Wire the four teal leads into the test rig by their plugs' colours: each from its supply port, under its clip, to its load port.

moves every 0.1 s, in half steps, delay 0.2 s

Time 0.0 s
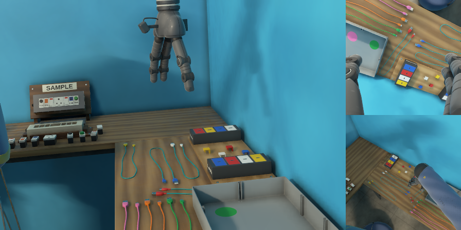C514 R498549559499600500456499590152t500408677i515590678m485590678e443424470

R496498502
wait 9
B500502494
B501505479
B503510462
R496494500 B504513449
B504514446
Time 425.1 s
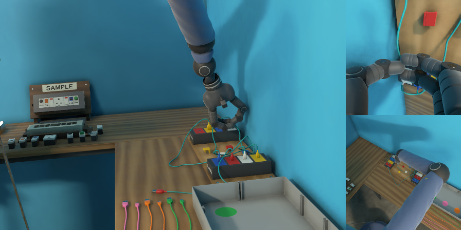C514 R548610658536588533407537501000t500491660i515504661m485504661e498469543

R490508498499502512500
R487516496498502519500
R485522497500504522500
R490526494500502518500
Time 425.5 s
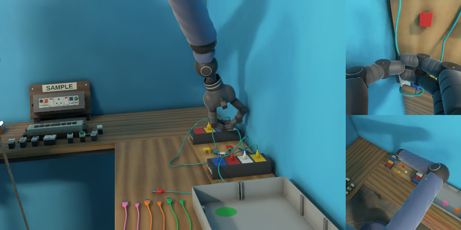C514 R547611658531590532405532502000t500491660i515504661m485504661e498470543

R494530492501500511500e498526505
R496530493504500507500e498528501
R496526493503500505500
R499518494502500504500
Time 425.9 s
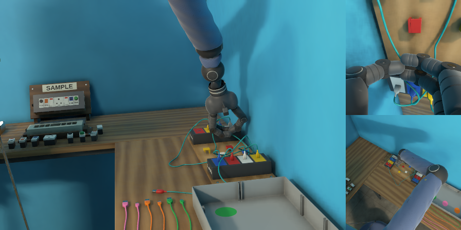C514 R545618656520592532402520504000t500491660i515504661m485504661e497474543

R496512497
R497506499
hold
R498498501
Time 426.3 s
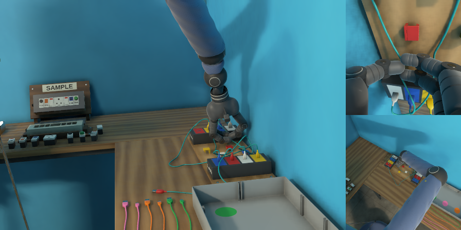C514 R545622655518592534402518504000t500491660i515504661m485504661e497478543

hold
R498496501
R497488504500502500500
R496476506498504501500
R496462509496506500500
R496452513496510500500
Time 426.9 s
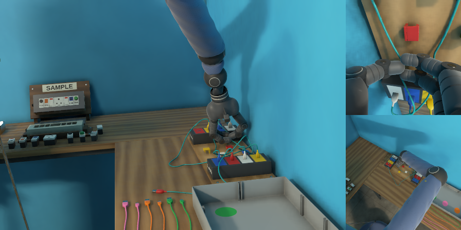C514 R545622655518592534402518504000t500491660i515504661m485504661e497478543

R490464516496518502500
R488482515497526504500e498500523
R487498514498524505500
R491500509500518504500
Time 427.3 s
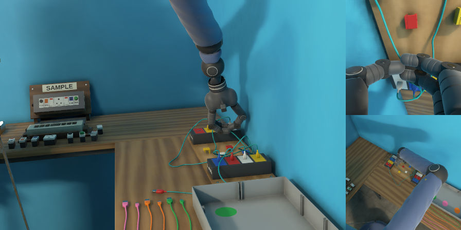C514 R545614658520593530402518512000t500491660i515504661m485504661e497473544

hold
hold
hold
hold
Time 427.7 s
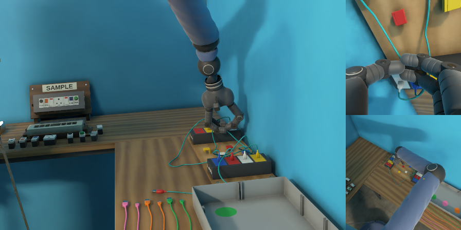C514 R543614659521594527404515525000t500491660i515504661m485504661e497475547

R499490503496500500500
R498482501494500501500
R500474500489498501500
R499470498487498502500
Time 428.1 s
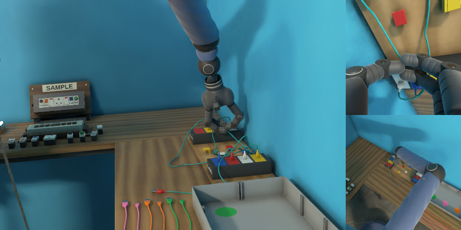C514 R543614659521594526404515524000t500491660i515504661m485504661e497474548

R500472500487498502500
R497480499492498502500
hold
R497496499498500501500
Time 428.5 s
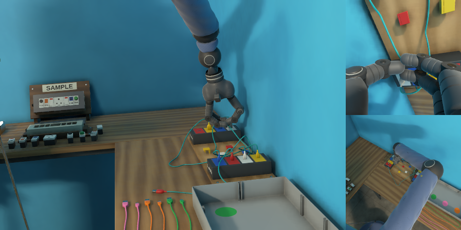C514 R543609658520596519404515522000t500491660i515504661m485504661e497469552

hold
hold
R490498503500506500500
R483500502504514500500
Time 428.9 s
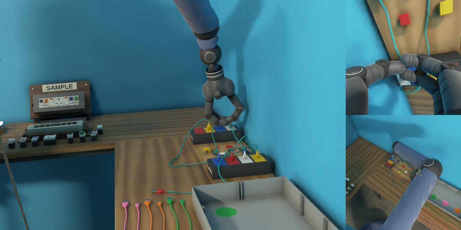C514 R543608658519597518403515521000t500491660i515504661m485504661e497468553

R477510503509518500500
R477518503513518500500
R484526504517512498500e501534470
R494532501516504496500e500536469
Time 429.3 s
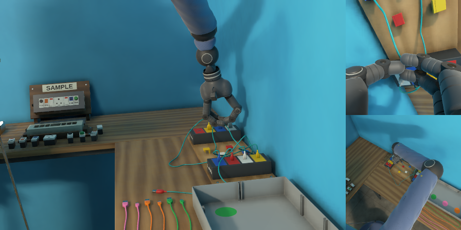C514 R541609659520596519406514530000t500491660i515504661m485504661e497470551

R498524501512500496500
R496516502508498498500
hold
R496500502503500501500
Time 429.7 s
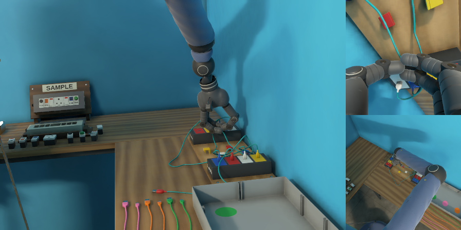C514 R539615659523593527407512536000t500491660i515504661m485504661e497476545

hold
hold
R503498501501498497500
R510500502502496495500
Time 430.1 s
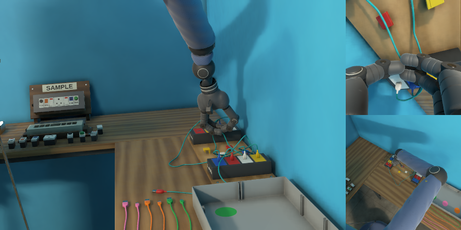C514 R539616659523593530407511536000t500491660i515504661m485504661e497478543

R517502503504496494500
R522502504504494494500
R521508501504494494500
R516514501502494495500
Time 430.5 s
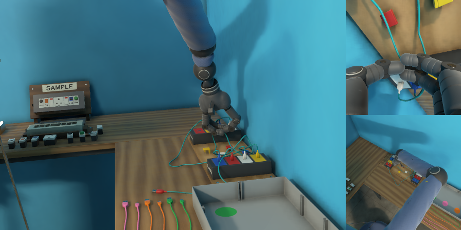C514 R541616660524592531407513534000t500491660i515504661m485504661e497478542

R508522498498496496500
R501522502497498499500
R497518499497500499500
R497510499497500499500
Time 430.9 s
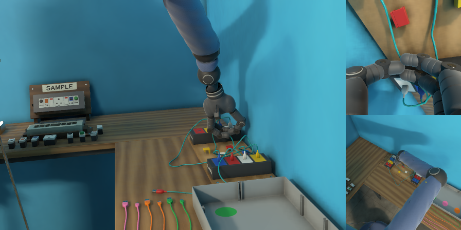C514 R545620659526591533406516530000t500491660i515504661m485504661e497481542

hold
Rt500503498i500497498m500497498
hold
R498498501
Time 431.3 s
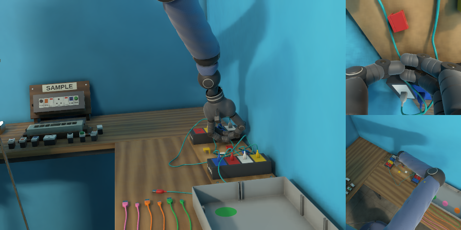C514 R545623659526591532406516530000t500491660i515504661m485504661e497483544

R498498501500498500500
R498498501499496503500
R497496499501494506500
R496496500502492508500
R497498499501488511500
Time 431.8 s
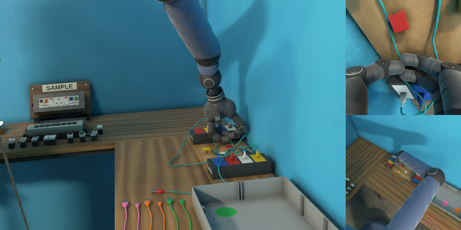C514 R545623659524592532405515528000t500491660i515504661m485504661e497483544

R497498499502486513500e499500507
R496498500503486514500
R496498500502486513500
R495498498501488511500
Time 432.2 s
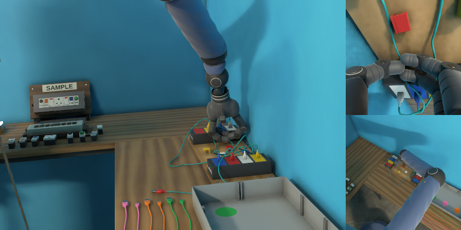C514 R545623659514593535402507520000t500491660i515504661m485504661e497482544

R497498499502490508500
R496498500501494506500
hold
hold
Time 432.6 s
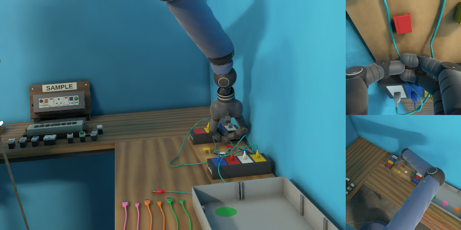C514 R544623659504593537401499511000t500491660i515504661m485504661e497482545

R498496501500496500500
R499496498499490498500
R499498498498486496500
R499498498497482495500
